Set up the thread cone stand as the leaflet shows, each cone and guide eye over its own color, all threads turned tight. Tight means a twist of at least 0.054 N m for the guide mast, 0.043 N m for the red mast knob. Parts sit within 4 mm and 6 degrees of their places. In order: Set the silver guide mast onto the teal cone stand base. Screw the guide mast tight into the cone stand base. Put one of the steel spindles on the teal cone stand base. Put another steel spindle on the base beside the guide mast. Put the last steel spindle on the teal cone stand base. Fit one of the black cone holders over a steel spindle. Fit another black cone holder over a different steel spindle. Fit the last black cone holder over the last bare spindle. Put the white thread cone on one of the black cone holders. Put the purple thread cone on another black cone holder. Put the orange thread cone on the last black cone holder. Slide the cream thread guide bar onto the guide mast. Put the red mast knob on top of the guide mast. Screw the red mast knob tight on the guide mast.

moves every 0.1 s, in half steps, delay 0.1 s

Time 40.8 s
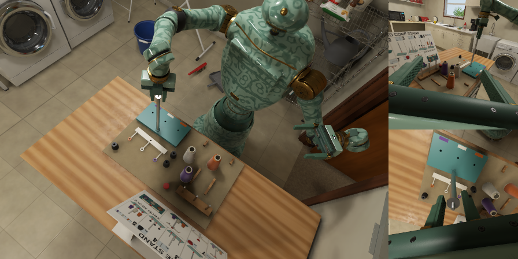C561 R491682375501600500599499511031e500648443 L621673336401507492493511599110e687731376

R502498501500384500500
R500498500500384500500
R499498502500384500500
R499500502500384500500
R500498500500386500500
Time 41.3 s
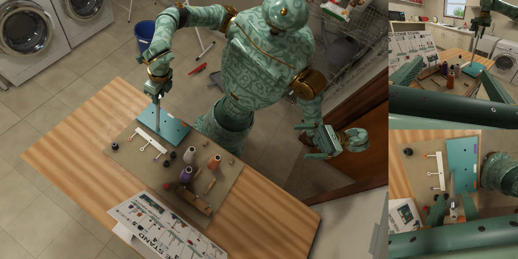C561 R491682375501600500536499593031e501644444 L621673336401507492493511599110e687731376

R500498500500384500500
R502498501500382500500
R499498502500384500500
R499500502500384500500
R500500500500384500500
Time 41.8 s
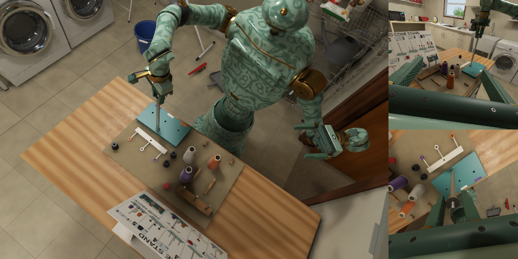C561 R491682375501600501443500582031e502641444 L621673336401507492493511599110e687731376

R500498500500384500500e500500504
R502498501498384499500
R499500502500384500500
R499498502500386500500
R502498501500384500500
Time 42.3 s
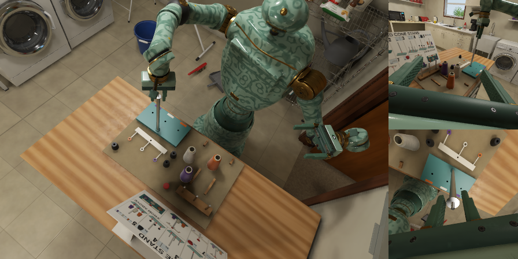C561 R491682375501600500403501477031e503640445 L621673336401507492493511599110e687731376

R502498501500384500500
R500500500500384500500
R500498500500394500500
R500498500500410500500
R499498502500438500483
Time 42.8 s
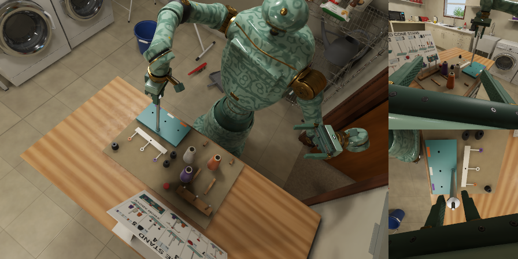C561 R491682375501600500470500405031e503638445 L621673336401507492493511599110e687731376

R499500502500470500500
hold
hold
R502500501500514500500
R502500501500540500490
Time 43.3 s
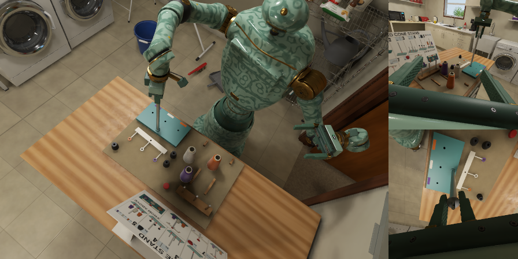C561 R491682375501600500491500400021e503638445 L621673336401507492493511599110e687731376

R500500500500570500500
R500500500500596500500
R501500503500610500500
R499500502500614500500
R500500500500614500500
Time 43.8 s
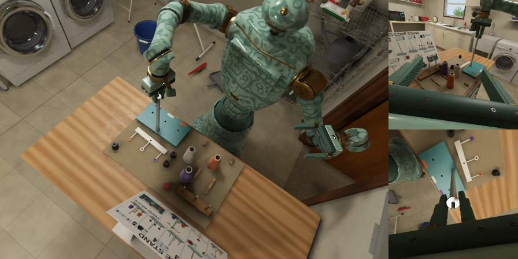C561 R491682375501600500421501438021e503639445 L621673336401507492493511599110e687731376

R502500501500616500500e495512502
R500500500498616499500
R500500500498614499500
R500500500500614500500
R500500500500618500500
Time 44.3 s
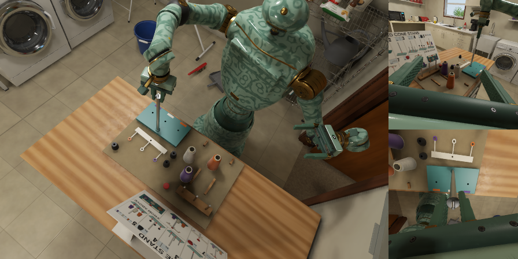C561 R491682375501600500408501539021e502641445 L621673336401507492493511599110e687731376

R499500502500616500500
R499500502500616500500
R500500500500616500500
R500500500500614500500
R500500500500614500500
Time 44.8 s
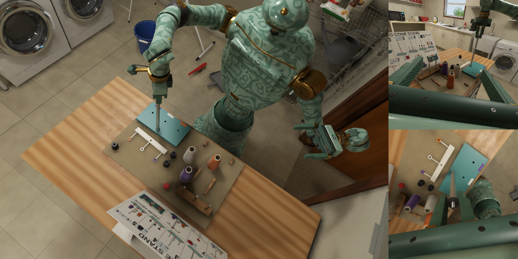C561 R491682375501600501493499600021e502642444 L621673336401507492493511599110e687731376

R501500503498616499500e490516498
R501500503498616499500
R500500500500614500500
R500500500500616500500
R501500503500616500500
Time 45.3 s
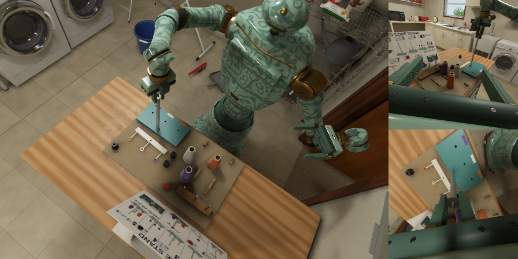C561 R491682375501600500585499553022e501646444 L621673336401507492493511599110e687731376

R501500503500616500500
R502500501500616500500
R500500500500606500500
R500500500500588500500
R502500501500564500500
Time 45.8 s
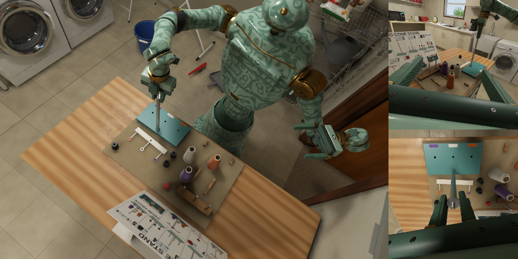C561 R491682375501600500590499455022e500648443 L621673336401507492493511599110e687731376

R502500501500530500500
hold
R500500500500502500500
hold
R499500502500502500519 L494498498500500500460
L484496492501498498460
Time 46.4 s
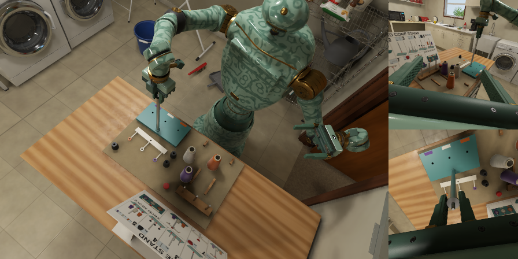C561 R491682375501600500579500438021e500649443 L621673336401507492493511599110e687731376

R500494500500502500515 L464498482502498494460
R502482501 L438506472503496491460
R501468503498498499500 L415518466505494487462
R499452504498494499500 L397530462506492483500
R493442508496482499500 L391538461506492483500e483468436
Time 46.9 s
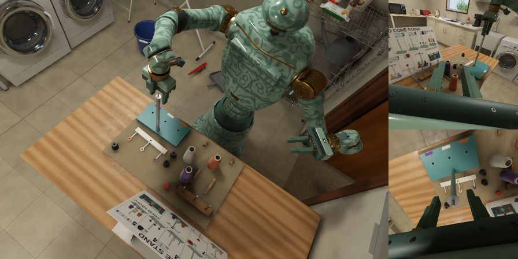C561 R492679375501600500578499438050e501647443 L607675330402514490491509599031e687727368

R489442517492466499500 L389546461506492483500e473468434
R482452525488448498500 L386550462506492483500e465464434
R476466536484430498500 L389550465504492482500e452466435
R471478543480418501500 L390552463505490481500e436474438
R469486544478412502500 L390554463507490481500e420482445
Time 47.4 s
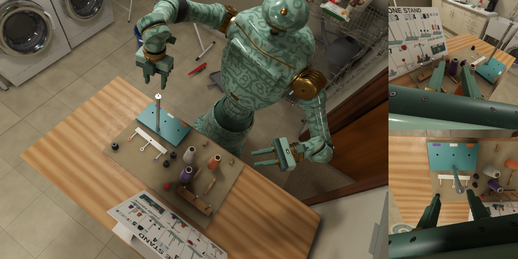C561 R488666380504600491596494473050e499640450 L577687320406531485486505599031e679718350

R468492546477412504500 L392554464506492483500e407492457
R470496546475412510500 L394558465506492483500e399498469
R469498548474412514500 L393560466506492483500e393500477
R467498549473412515500 L395564467506492483500e392500485
R467500549472414517500 L400566469504492482500e397498496
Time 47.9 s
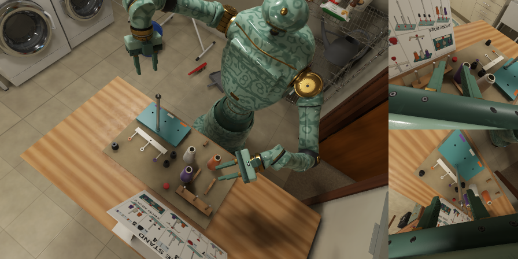C561 R479664393511596474585504553050e489644469 L548703310414547481480501598031e654715339

R469502548469416520500 L412564473503494486500
R470504546467416524500 L430554480503496491500
R469504548466416528500 L451540488502496494500
R470504546465420530500 L472524494
R469504548464420534500
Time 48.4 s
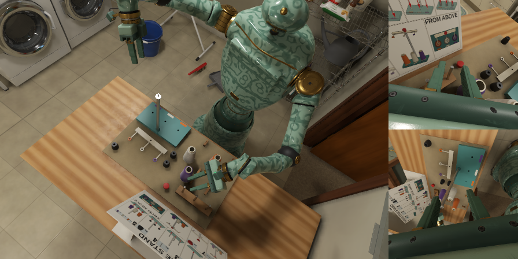C561 R470665405519589458519538590050e484650487 L526718303420557480475500597031e632715339

R469504548463422535500 L500502500
R469504548462424539500
R467506548461428541500
R467508548460430545500
R469506548457430546500
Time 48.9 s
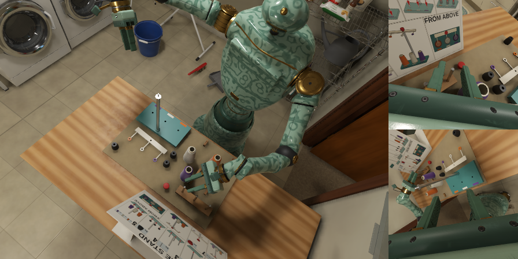C561 R462666417525580445450559563050e484657501 L525720303421557479475500597031e631715340

R469506548457432548500
R469506548455436552500
R469506548454438553500
R468506550458444550500
R469506548464456544500
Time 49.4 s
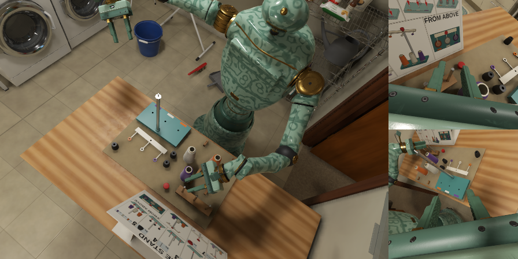C561 R453668431531565431406532488050e485663511 L525720303421557479475500597031e631715340

R471504543472468534500
R479504535483480522500
R488502521492490510500
R497500509
hold
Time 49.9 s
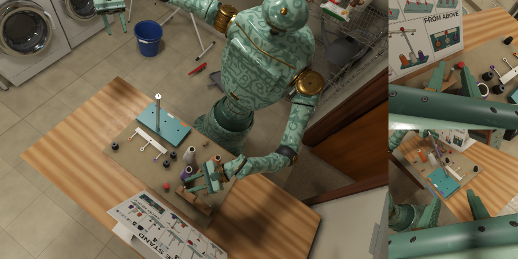C561 R446669441534557425409501459050e486664514 L525720303421557479475500597031e631715340

hold
hold
hold
L497508501
L494518500
L488534498501500498500
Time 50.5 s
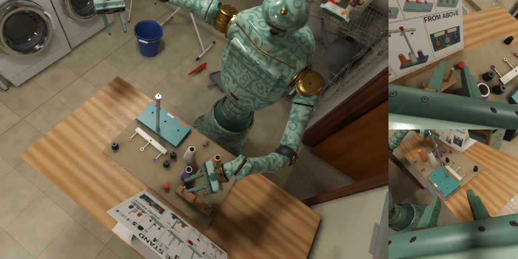C561 R446669442534557425409500459050e486664514 L525721303421557479475500597031e631715340

L484544498
L485544499
L488534498
L493522497
L496512499498500499500
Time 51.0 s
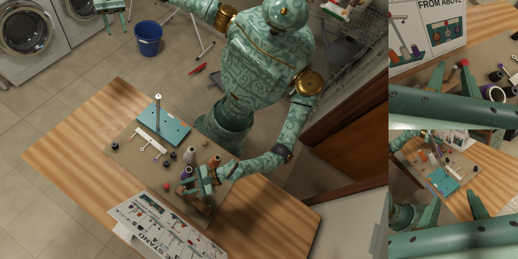C561 R446669441534557425409500459050e486664514 L521732302421558480475500597031e628718343

L500504500
hold
L502500501500500500469
hold
hold
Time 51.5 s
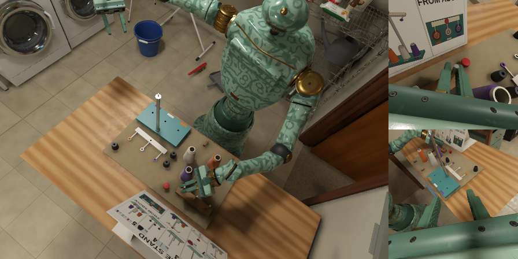C561 R446669441534557425409500459050e486664514 L520733302421558479475501597007e627719343

hold
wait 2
L500492500
L500484500
L502474501
L501462503
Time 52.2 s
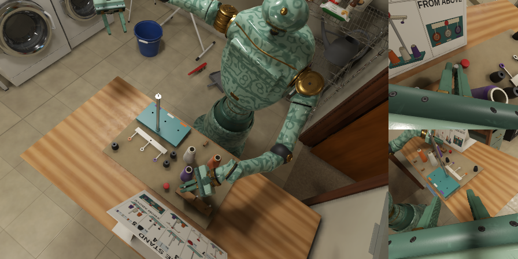C561 R446669441534557425409500459050e486664514 L520731302421558479475500597007e627718343

L503446510
L506432519500504500500
L506416534500508500500
L505408551500510500500
L504410570500512500500e501458475
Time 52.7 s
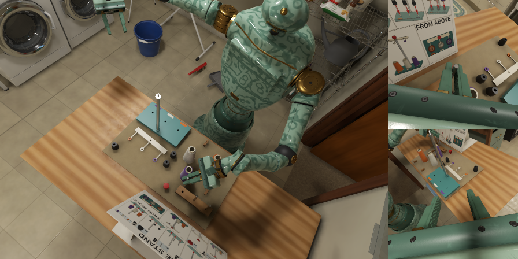C561 R446669441534557425409500459050e486664514 L521713308421558482478501598007e628712338

L499418587502516501500
L494430602502516501500
L486446612500516500500
L479466620500516500500e469478497
L475482623502516501500e465482502
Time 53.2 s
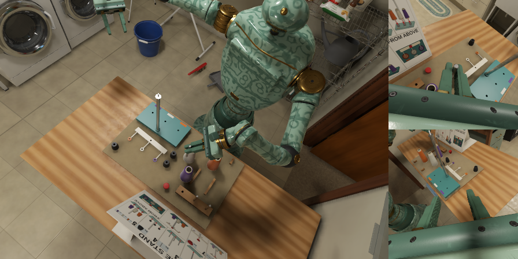C561 R446669441534557425409500459050e486664514 L519695333419558492491501600007e625704334

L471498624502516501500e460490509
L467510622500516500500e456490514
L463522621500518500500e451500522
L460530613500516500500e450498524
L455540609502516501500e448506532
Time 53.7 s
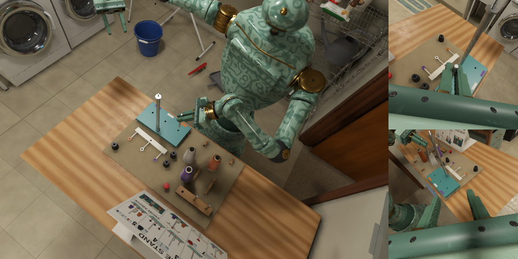C561 R446669442534557425409500459050e486664514 L510697366419558505506500600007e614700337

L451546603502516501500e445514539
L445554595500516500500e446512542
L438560586500516500500e448514547
L432566568501514503500
L427570552501512503500
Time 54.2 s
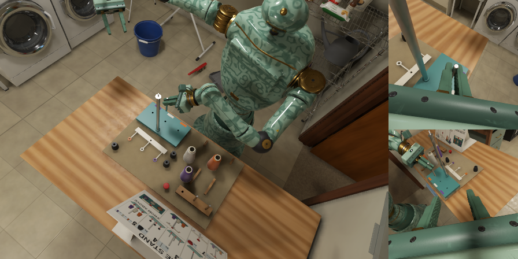C561 R446669441534557425409500459050e486665514 L496710390420558516519500598007e599703348

L434564529500508500500
L446554514500506500500
L467536503
L484520496
L495508496
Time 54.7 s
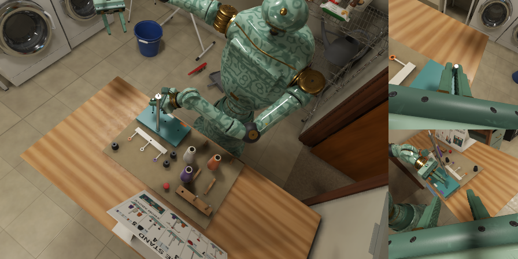C561 R446669442534557425409500459050e486665514 L480726398422558522527500596007e590708360

hold
hold
L501500498
L501502498
L502504501
L502508501498500499500
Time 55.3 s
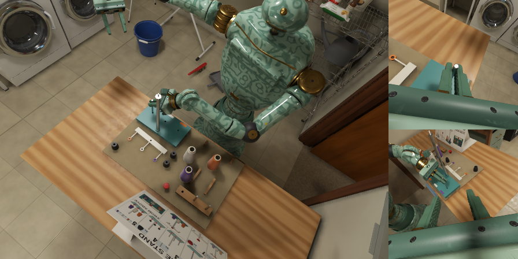C561 R446669442534557425409500459050e486665514 L480727398421558522527500596007e590708361

L500508500
L500508500
L502508501
L502510501
L500510500
